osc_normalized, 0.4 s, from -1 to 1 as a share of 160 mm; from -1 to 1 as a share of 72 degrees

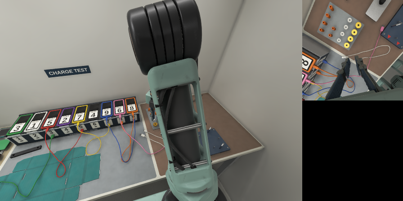R 456 -28 151, 0 1 -100, -66 -75 -1, 20. Base. Camera 2 114 699, 73 -19 -65, -25 -97 0

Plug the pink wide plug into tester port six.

[-0.290, -0.575, -0.012, 0.000, -0.003, -0.265, 0.70, 0.000, 0.000, 0.000]
